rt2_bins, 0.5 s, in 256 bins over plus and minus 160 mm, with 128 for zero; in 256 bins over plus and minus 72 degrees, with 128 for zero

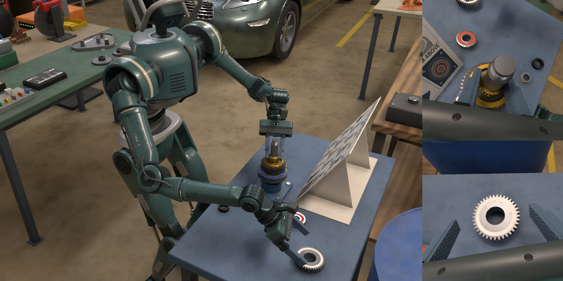R 688 -280 868, 70 20 -68, 27 -96 0, 106. L 482 -23 950, 26 -66 -70, -93 -37 0, 34. Base. Camera 894 -1123 1756, -43 72 -54, 86 51 -1

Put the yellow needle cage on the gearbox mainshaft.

0 128 128 128 128 128 128 8 128 128 128 128 128 128 142 128 128 128
